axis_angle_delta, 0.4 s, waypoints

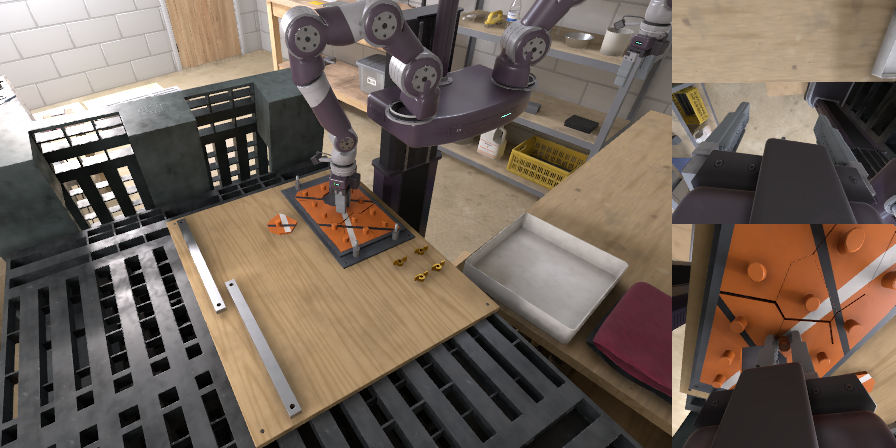R 19 -370 942, 0 0 -100, 62 -78 0, 23. L 219 507 1207, 0 0 -100, 0 -100 0, 94. Base. Camera 822 -843 1672, -66 37 -65, 50 87 -1

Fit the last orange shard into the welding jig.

right position: 0.0 0.0 1.3; rotation: -0.61 -0.67 0.43 0.1; gripper: 2.3
left position: 0.0 0.0 0.0; rotation: -0.81 -0.58 -0.01 0.1
base: 0.0 0.0 0.0
